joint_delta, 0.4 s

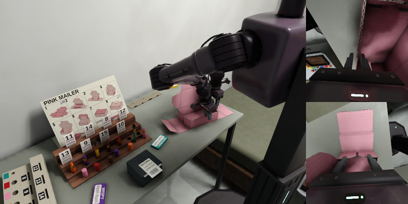R joints 60 29 -92 87 -71 -25 55, 425 -104 854, 0 0 -100, -100 1 0, 65. L joints 55 22 -97 90 -53 -23 55, 362 -26 833, -1 -28 -96, 100 -2 -1, 22. Torso joints 860. Base. Camera -390 720 1606, 74 -38 -55, -46 -89 -1

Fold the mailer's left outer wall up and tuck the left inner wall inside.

R492498493491511497493501 L567551511577392524471478 T499 B500500500
